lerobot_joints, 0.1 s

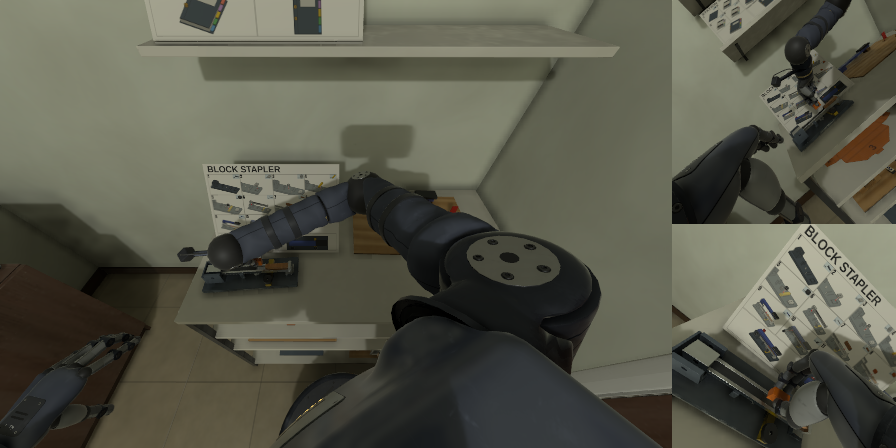R joints 66 24 -91 100 33 -98 113, 531 -97 895, -1 0 -100, 81 -59 -1, 8, tips 14 35 124, 23 58 125, 6 58 125, -10 43 56, -22 42 51. L joints 107 81 -145 124 -130 -5 -163, 424 226 956, 27 -32 -91, -58 69 -42, 96, tips 15 12 123, 21 -106 124, 4 -106 125, -13 -107 122, -28 -104 102. Torso joints 760. Base. Head -41 49. Camera 110 -49 1468, 49 -42 -76, -65 -76 0
{"right_j1.pos": 66.1, "right_j2.pos": 24.4, "right_j3.pos": -90.8, "right_j4.pos": 100.0, "right_j5.pos": 33.0, "right_j6.pos": -98.3, "right_j7.pos": 112.6, "right_grip.pos": 8, "right_thumb_x.pos": 14.4, "right_thumb_y.pos": 34.9, "right_thumb_z.pos": 123.8, "right_index_x.pos": 23.1, "right_index_y.pos": 57.7, "right_index_z.pos": 125.1, "right_middle_x.pos": 5.6, "right_middle_y.pos": 58.1, "right_middle_z.pos": 125.0, "right_ring_x.pos": -9.9, "right_ring_y.pos": 43.1, "right_ring_z.pos": 55.8, "right_little_x.pos": -21.9, "right_little_y.pos": 41.9, "right_little_z.pos": 50.6, "left_j1.pos": 106.7, "left_j2.pos": 80.9, "left_j3.pos": -144.9, "left_j4.pos": 124.0, "left_j5.pos": -129.6, "left_j6.pos": -5.0, "left_j7.pos": -163.0, "left_grip.pos": 100, "left_thumb_x.pos": 15.1, "left_thumb_y.pos": 12.0, "left_thumb_z.pos": 123.1, "left_index_x.pos": 21.1, "left_index_y.pos": -105.7, "left_index_z.pos": 124.2, "left_middle_x.pos": 4.0, "left_middle_y.pos": -106.2, "left_middle_z.pos": 125.3, "left_ring_x.pos": -12.5, "left_ring_y.pos": -106.9, "left_ring_z.pos": 121.5, "left_little_x.pos": -28.1, "left_little_y.pos": -104.4, "left_little_z.pos": 102.2, "t1.pos": 759.7, "forward.pos": 0.0, "left.pos": 0.0, "turn_left.pos": 0.0, "pan.pos": -40.5, "tilt.pos": 49.4}

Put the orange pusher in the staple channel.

{"right_j1.pos": 65.2, "right_j2.pos": 24.3, "right_j3.pos": -91.3, "right_j4.pos": 99.4, "right_j5.pos": 31.9, "right_j6.pos": -97.4, "right_j7.pos": 113.0, "right_grip.pos": 0, "right_thumb_x.pos": 15.0, "right_thumb_y.pos": 50.0, "right_thumb_z.pos": 118.8, "right_index_x.pos": 21.8, "right_index_y.pos": 50.1, "right_index_z.pos": 122.2, "right_middle_x.pos": 5.8, "right_middle_y.pos": 51.5, "right_middle_z.pos": 121.9, "right_ring_x.pos": -10.0, "right_ring_y.pos": 43.3, "right_ring_z.pos": 55.7, "right_little_x.pos": -21.5, "right_little_y.pos": 41.9, "right_little_z.pos": 50.5, "left_j1.pos": 106.9, "left_j2.pos": 80.8, "left_j3.pos": -145.1, "left_j4.pos": 123.9, "left_j5.pos": -129.7, "left_j6.pos": -5.2, "left_j7.pos": -162.9, "left_grip.pos": 100, "left_thumb_x.pos": 15.0, "left_thumb_y.pos": 12.0, "left_thumb_z.pos": 123.1, "left_index_x.pos": 21.1, "left_index_y.pos": -105.7, "left_index_z.pos": 124.2, "left_middle_x.pos": 4.0, "left_middle_y.pos": -106.2, "left_middle_z.pos": 125.3, "left_ring_x.pos": -12.6, "left_ring_y.pos": -106.9, "left_ring_z.pos": 121.5, "left_little_x.pos": -28.2, "left_little_y.pos": -104.4, "left_little_z.pos": 102.2, "t1.pos": 759.8, "forward.pos": 0.1, "left.pos": 0.0, "turn_left.pos": 0.0, "pan.pos": -40.5, "tilt.pos": 49.4}
